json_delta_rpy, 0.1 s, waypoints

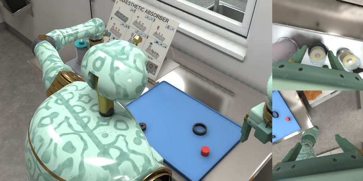R 331 -279 361, 0 0 -100, -5 -100 0, 110. L 382 637 60, 0 0 -100, 11 -99 0, 69. Base. Camera -208 -497 993, 44 61 -66, 81 -58 0

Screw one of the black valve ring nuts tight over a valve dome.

{"right": {"position": {"x": 0.6, "y": 0.3, "z": 0.3}, "rotation": {"roll": 0.3, "pitch": 0.1, "yaw": 0.9}}, "left": {"position": {"x": -0.3, "y": -0.3, "z": 0.8}, "rotation": {"roll": 0.0, "pitch": 0.0, "yaw": 0.3}}, "base": {"forward": -0.2, "left": 0.3, "turn_left": 0.0}}
